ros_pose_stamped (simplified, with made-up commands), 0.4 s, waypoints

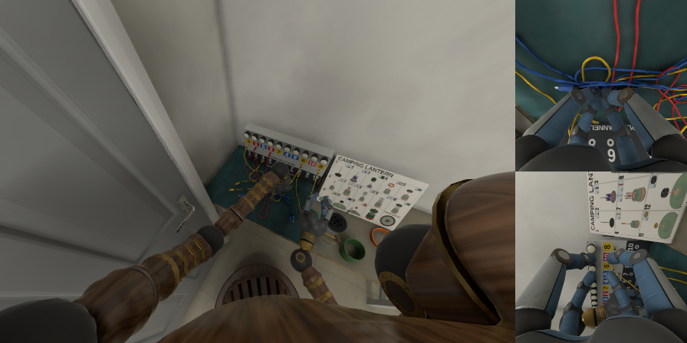R 405 -364 216, 81 -59 0, 42 57 -71, 36, tips 0 -28 179, 28 0 179, 0 28 179, -27 0 179. L 592 -237 29, 18 -13 -98, -13 98 -16, 0, tips 0 9 180, 9 -1 180, 0 -10 180, -9 -1 180. Base. Head -10 54. Camera 105 -16 945, 57 -10 -81, -18 -98 0
right_pose: {position: {x: 0.4050, y: -0.3641, z: 0.2156}, orientation: {x: -0.053, y: 0.705, z: -0.461, w: 0.536}}
right_gripper: {position: 0.0356}
right_thumb: {thumb_x: 0.0000, thumb_y: -0.0277, thumb_z: 0.1789}
right_index: {index_x: 0.0279, index_y: -0.0003, index_z: 0.1787}
right_middle: {middle_x: 0.0000, middle_y: 0.0275, middle_z: 0.1789}
right_ring: {ring_x: -0.0274, ring_y: -0.0001, ring_z: 0.1786}
left_pose: {position: {x: 0.5922, y: -0.2366, z: 0.0291}, orientation: {x: -0.073, y: 0.991, z: -0.072, w: 0.084}}
left_gripper: {position: 0.0000}
left_thumb: {thumb_x: 0.0000, thumb_y: 0.0088, thumb_z: 0.1796}
left_index: {index_x: 0.0087, index_y: -0.0006, index_z: 0.1797}
left_middle: {middle_x: 0.0001, middle_y: -0.0101, middle_z: 0.1799}
left_ring: {ring_x: -0.0087, ring_y: -0.0007, ring_z: 0.1797}
base: {forward: 0.0000, left: 0.0000, turn_left: 0.000}
head: {pan: -0.183, tilt: 0.948}

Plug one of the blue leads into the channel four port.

right_pose: {position: {x: 0.4052, y: -0.3642, z: 0.2154}, orientation: {x: -0.053, y: 0.705, z: -0.461, w: 0.536}}
right_gripper: {position: 0.0355}
right_index: {index_x: 0.0281, index_y: -0.0003, index_z: 0.1787}
right_middle: {middle_x: 0.0000, middle_y: 0.0276, middle_z: 0.1789}
right_ring: {ring_x: -0.0268, ring_y: -0.0001, ring_z: 0.1786}
left_pose: {position: {x: 0.5614, y: -0.2192, z: 0.0224}, orientation: {x: -0.073, y: 0.992, z: -0.071, w: 0.080}}
left_thumb: {thumb_x: 0.0000, thumb_y: -0.0248, thumb_z: 0.1533}
left_index: {index_x: -0.0380, index_y: -0.0004, index_z: 0.1383}
left_middle: {middle_x: 0.0001, middle_y: 0.0370, middle_z: 0.1384}
left_ring: {ring_x: 0.0380, ring_y: -0.0004, ring_z: 0.1383}
head: {pan: -0.182, tilt: 0.947}
